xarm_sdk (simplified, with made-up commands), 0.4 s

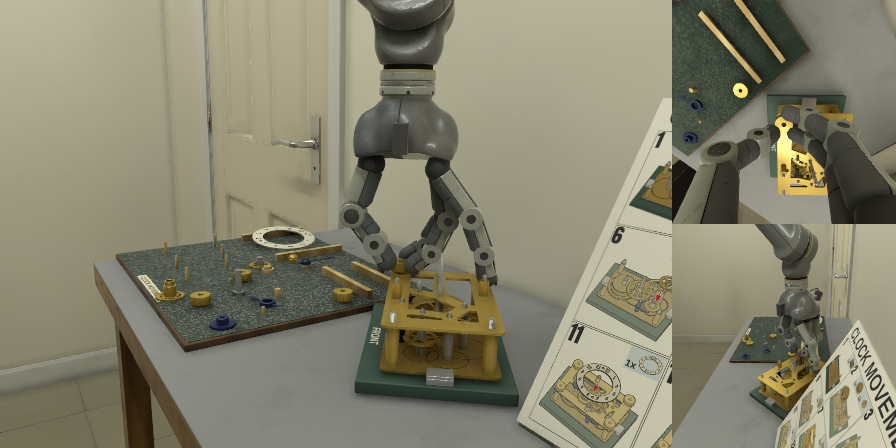R 620 77 89, 0 0 -100, 78 -63 0, 8, tips 0 -17 174, 30 5 176, 0 14 178, -30 94 176. Base. Camera 267 -438 267, 45 86 -22, 89 -46 1
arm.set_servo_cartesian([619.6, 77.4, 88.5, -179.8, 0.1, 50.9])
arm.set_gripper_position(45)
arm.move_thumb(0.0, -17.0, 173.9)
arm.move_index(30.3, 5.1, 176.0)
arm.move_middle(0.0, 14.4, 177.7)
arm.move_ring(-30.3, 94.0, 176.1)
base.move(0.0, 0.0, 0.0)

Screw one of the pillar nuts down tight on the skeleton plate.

arm.set_servo_cartesian([620.9, 77.2, 92.2, -180.2, -0.1, 51.4])
arm.set_gripper_position(66)
arm.move_thumb(0.0, -19.5, 174.2)
arm.move_index(30.3, 7.3, 176.2)
arm.move_middle(0.0, 16.9, 177.9)
arm.move_ring(-30.3, 94.1, 176.0)
